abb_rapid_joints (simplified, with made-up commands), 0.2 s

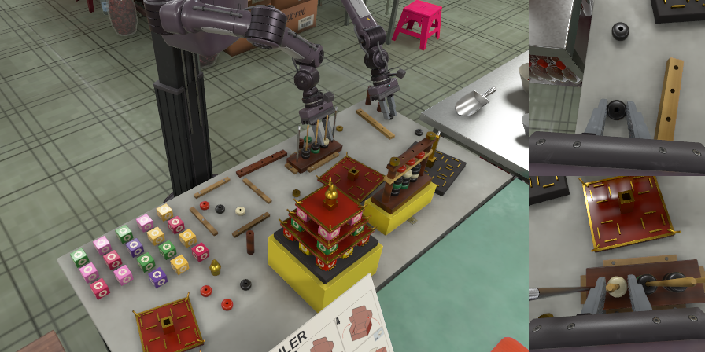R joints 94 -5 -127 89 -65 -23 26, 498 -9 874, 47 -18 -87, -35 -94 0, 31. L joints 84 48 -124 77 -23 -3 -78, 624 290 837, 47 -18 -87, -35 -94 1, 27. Torso joints 791. Base. Camera 933 -1152 1812, -37 64 -67, 86 50 0
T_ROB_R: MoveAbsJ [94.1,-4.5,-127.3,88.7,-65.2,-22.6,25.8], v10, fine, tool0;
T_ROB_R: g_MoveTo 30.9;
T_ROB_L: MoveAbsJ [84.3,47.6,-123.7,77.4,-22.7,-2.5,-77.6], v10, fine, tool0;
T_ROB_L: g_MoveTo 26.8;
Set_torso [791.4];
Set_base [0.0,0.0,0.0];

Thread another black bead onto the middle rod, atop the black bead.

T_ROB_R: MoveAbsJ [96.9,-3.6,-124.6,92.5,-68.5,-21.6,28.0], v80, fine, tool0;
T_ROB_L: MoveAbsJ [87.1,49.1,-123.0,81.2,-25.6,-3.8,-76.8], v80, fine, tool0;
T_ROB_L: g_MoveTo 0.7;
Set_base [0.1,0.0,0.0];
